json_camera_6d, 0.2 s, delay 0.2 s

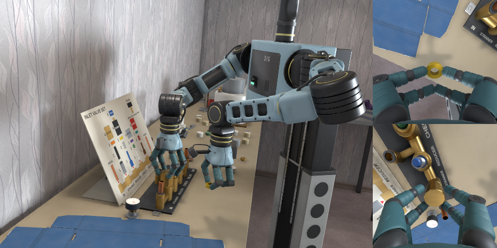R -61 154 1156, -6 97 25, 81 20 -55, 36, tips 20 -27 130, 19 25 130, -19 21 130, -19 -22 130. L 83 183 1012, -8 96 26, -28 -27 92, 21, tips 19 18 109, 19 -19 109, -19 -7 109, -19 7 109. Base. Camera 1348, 7 -96 -25
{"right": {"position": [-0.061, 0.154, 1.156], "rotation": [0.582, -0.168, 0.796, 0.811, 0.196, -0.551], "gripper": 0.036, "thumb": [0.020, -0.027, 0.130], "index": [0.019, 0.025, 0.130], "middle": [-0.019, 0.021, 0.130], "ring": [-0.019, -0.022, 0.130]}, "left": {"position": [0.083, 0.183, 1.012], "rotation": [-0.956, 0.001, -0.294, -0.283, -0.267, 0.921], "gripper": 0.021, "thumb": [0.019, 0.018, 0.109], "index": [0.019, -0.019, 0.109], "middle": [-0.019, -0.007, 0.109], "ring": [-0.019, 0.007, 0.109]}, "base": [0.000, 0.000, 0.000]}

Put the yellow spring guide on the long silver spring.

{"right": {"position": [-0.059, 0.133, 1.151], "rotation": [0.582, -0.167, 0.796, 0.811, 0.196, -0.551], "gripper": 0.039, "thumb": [0.018, -0.028, 0.131], "index": [0.019, 0.028, 0.131], "middle": [-0.019, 0.028, 0.131], "ring": [-0.019, -0.028, 0.131]}, "left": {"position": [0.083, 0.183, 1.012], "rotation": [-0.956, 0.001, -0.294, -0.283, -0.268, 0.921], "gripper": 0.006, "thumb": [0.019, 0.017, 0.108], "index": [0.019, -0.016, 0.107], "middle": [-0.019, -0.005, 0.107], "ring": [-0.019, 0.005, 0.107]}, "base": [0.000, 0.000, 0.000]}
